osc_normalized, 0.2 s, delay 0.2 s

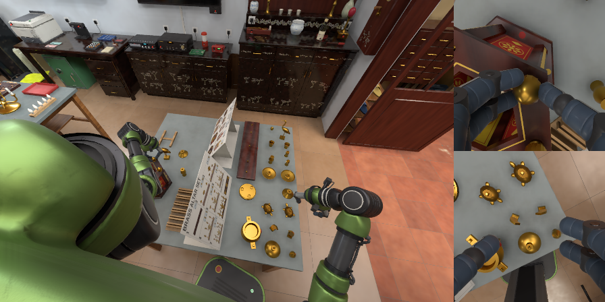R 463 -126 1146, 17 -2 -99, -9 -100 0, 53, tips 0 -36 145, 12 35 146, -12 34 146. L 418 685 985, -11 9 -99, 79 -60 -14, 13, tips 0 16 145, 12 -13 146, -12 -17 147. Base. Head 28 53. Camera 100 38 1820, 53 28 -80, 47 -88 0

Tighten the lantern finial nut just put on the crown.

[0.000, 0.000, 0.000, 0.000, 0.000, 0.000, 0.15, 0.000, 0.000, 0.000, 0.000, 0.000, 0.000, 0.000, 0.000, 0.000, -0.008, 0.000, -0.006, 0.001, 0.009, -0.685, 1.00, 0.000, 0.000, 0.000, 0.000, 0.000, 0.000, 0.000, 0.000, 0.000, 0.000, 0.000, 0.000, 0.000, 0.000]
